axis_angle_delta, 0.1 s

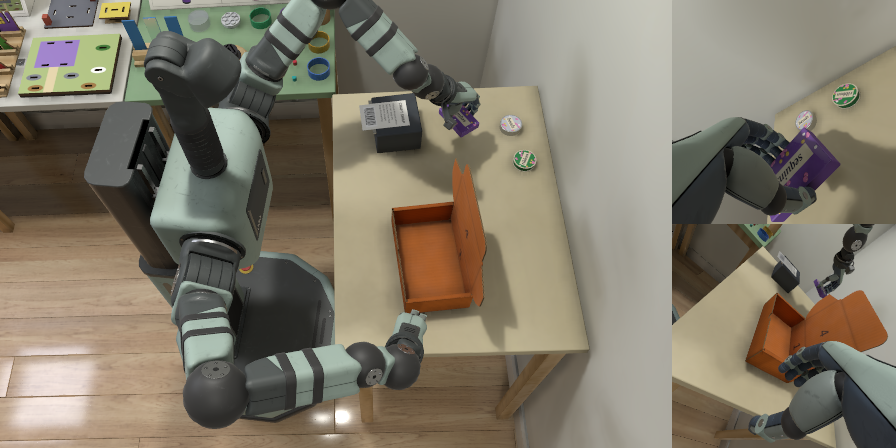R 436 -236 961, 1 1 -100, 18 98 1, 55, tips 13 6 105, 17 73 105, 4 74 106, -10 74 102. L 525 313 939, 1 0 -100, -77 -64 -1, 47, tips 13 -10 104, 18 -70 106, 3 -70 105, -10 -70 102. Base. Camera 422 -620 2155, -11 46 -88, 99 12 -5

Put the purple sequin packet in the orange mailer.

right position: 0.0 0.0 0.0; gripper: 5.5; thumb: 0.0 -0.1 -0.1; index: 0.0 0.0 0.0; middle: 0.0 0.0 0.0; ring: 0.0 0.0 0.0
left position: -2.0 -3.0 0.2; rotation: 0.00 0.00 -1.00 13.5; gripper: 3.3; thumb: 0.0 -1.1 -0.1; index: 0.0 0.8 0.0; middle: 0.0 0.2 0.0; ring: 0.1 0.1 0.0
base: 0.0 0.0 0.0
